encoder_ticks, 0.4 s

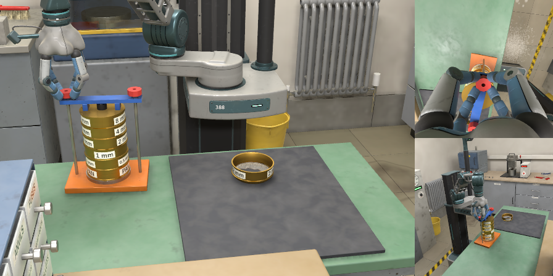R joints 105 -78 38 52 38 90 152, 404 -413 246, 0 0 -100, -79 61 0, 27, tips 0 -24 157, 22 0 157, 0 23 157, -24 0 157. Torso joints 575. Base. Camera 1612 -210 707, -89 10 -45, 11 99 0
3245,1163,2480,2639,2479,3072,3780,27,0,-24,157,22,0,157,0,23,157,-24,0,157,575,0,0,2048

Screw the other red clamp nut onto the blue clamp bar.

3250,1162,2477,2642,2449,3072,3739,33,0,-27,157,26,0,157,0,26,157,-27,0,157,575,0,0,2048
